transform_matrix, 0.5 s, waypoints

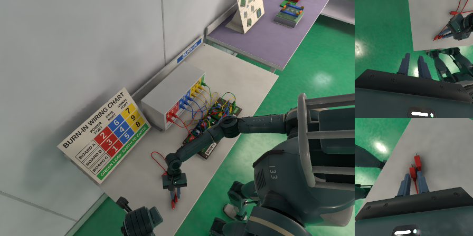R 388 188 19, -31 39 -87, 77 64 1, 19. L 381 380 292, 8 -3 -100, -38 -92 0, 22. Base. Camera 251 398 1055, 30 -48 -82, -84 -54 1
right matrix: -0.559 0.769 -0.312 0.388 0.665 0.640 0.385 0.188 0.496 0.008 -0.869 0.019; gripper: 0.019
left matrix: 0.921 -0.381 0.079 0.381 -0.380 -0.924 -0.029 0.380 0.084 -0.003 -0.996 0.292; gripper: 0.022
base: 0.000 0.000 0.000

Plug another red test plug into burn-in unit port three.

right matrix: -0.547 0.776 -0.313 0.388 0.676 0.631 0.382 0.188 0.494 -0.003 -0.870 0.019; gripper: 0.000
